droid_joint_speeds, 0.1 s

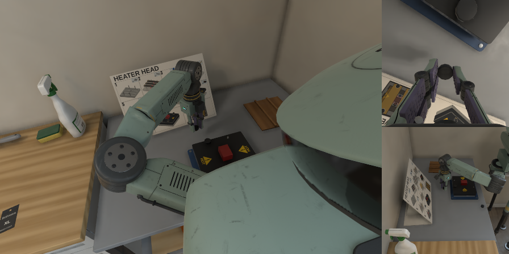R joints -72 116 79 111 63 90 -73, 648 78 933, 1 1 -100, -52 86 0, 24. Torso joints 579. Base. Camera 106 176 1459, 71 -10 -69, -25 -96 -11

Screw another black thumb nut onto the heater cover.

[0.08, -0.01, -0.32, 0.40, -0.20, 0.10, -2.30, 0.84, 0.003, 0.000, 0.000, 0.00]
